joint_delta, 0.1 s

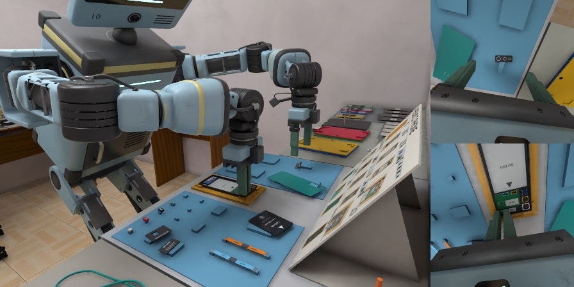R joints 120 13 -94 82 87 -85 69, 546 -23 781, 0 0 -100, 0 100 0, 7. L joints 132 36 -106 83 -82 81 -135, 598 230 821, 0 0 -100, 0 100 0, 100. Torso joints 309. Base. Camera 855 -558 1098, -56 77 -31, 82 58 -5

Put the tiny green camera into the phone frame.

R498500498501496502503497
